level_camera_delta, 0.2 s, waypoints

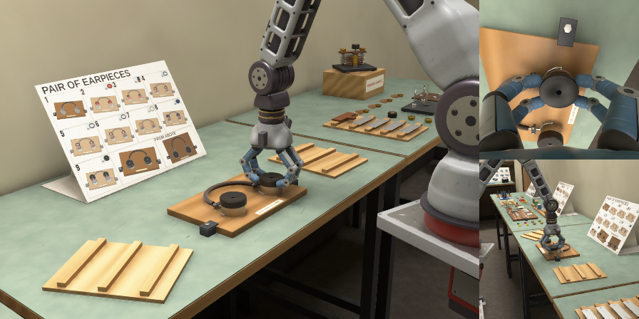R 64 476 1161, 0 100 0, 87 0 -49, 44, tips 19 -30 133, 18 30 132, -18 29 132, -18 -30 132. Camera 1336, -1 34 94, 100 2 0

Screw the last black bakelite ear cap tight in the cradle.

R500499500500500500485t500505499i500491498m500492498r500508498
